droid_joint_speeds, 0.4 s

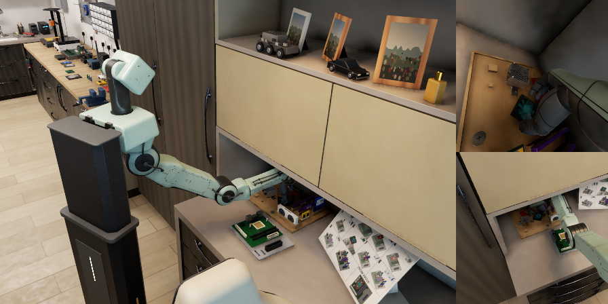R joints 28 47 50 30 -74 -62, 775 -247 41, 4 -6 -100, 87 50 0, 66, tips 20 14 149, 31 98 150, 8 98 150, -13 48 78. Torso joints 552. Base. Camera -702 -895 1148, 73 49 -47, 56 -83 1

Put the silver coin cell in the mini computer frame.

[0.00, 0.00, 0.02, 0.00, -0.02, 0.01, 0.43, 0.000, 0.000, 0.000, 0.000, 0.000, 0.000, 0.000, 0.000, 0.000, 0.000, 0.001, 0.002, 0.000, 0.000, 0.000, 0.000]
